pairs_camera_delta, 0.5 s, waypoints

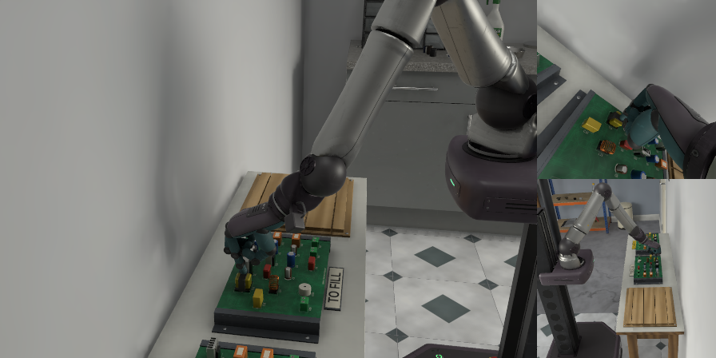R -44 159 983, -8 87 49, -98 -16 11, 0, tips 21 44 80, 17 48 124, 6 44 74, -10 40 66, -22 38 59. Base. Camera 586, -1 -92 -39

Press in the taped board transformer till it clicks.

position x=+6 y=+15 z=+9 rotation rx=-0.1 ry=+0.0 rz=-0.1 thumb thumb_x=+0 thumb_y=-1 thumb_z=+0 index index_x=+0 index_y=+1 index_z=+0 middle middle_x=+0 middle_y=+0 middle_z=+0 ring ring_x=+0 ring_y=+0 ring_z=+0 little little_x=+0 little_y=+0 little_z=+1
